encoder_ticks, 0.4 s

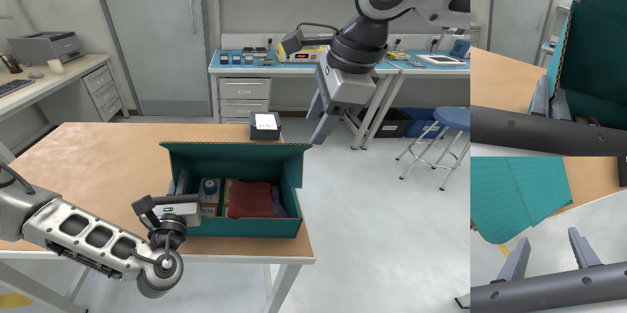R joints 118 43 -99 106 103 -85 -22, 450 -153 276, 21 7 -97, 97 -11 20, 55. L joints 75 32 -127 122 -33 -107 122, 459 130 133, 100 5 6, 4 -100 6, 3. Torso joints 391. Base. Head 0 40. Camera 125 0 474, 77 0 -64, 0 -100 0
3393,2537,917,3252,3224,1081,1798,55,2904,2413,606,3441,1669,835,3431,3,391,0,0,2048,2047,2503

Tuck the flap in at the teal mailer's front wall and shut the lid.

3397,2356,930,3145,3277,1031,1813,55,2902,2413,608,3441,1672,835,3432,5,391,0,0,2048,2046,2504
